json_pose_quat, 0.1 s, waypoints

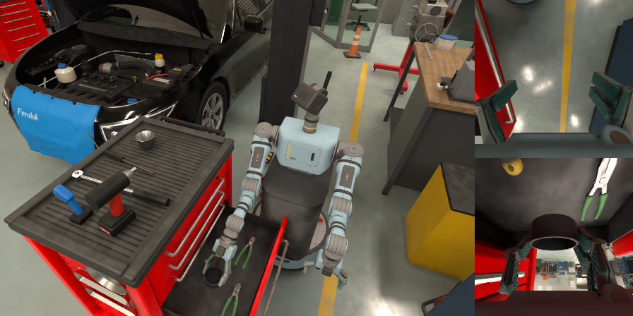R 688 -191 617, 67 -11 -73, 16 99 0, 73. L 553 212 669, 0 0 -100, 0 100 0, 120. Camera 1159 96 1707, -71 -29 -64, -39 92 1
{"right": {"position": [0.688, -0.191, 0.617], "rotation": [0.364, 0.074, 0.928, -0.031], "gripper": 0.073}, "left": {"position": [0.553, 0.212, 0.669], "rotation": [0.001, 0.000, -1.000, 0.000], "gripper": 0.120}}

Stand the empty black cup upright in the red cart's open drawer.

{"right": {"position": [0.687, -0.191, 0.603], "rotation": [0.362, 0.071, 0.929, -0.031], "gripper": 0.064}, "left": {"position": [0.553, 0.212, 0.654]}}
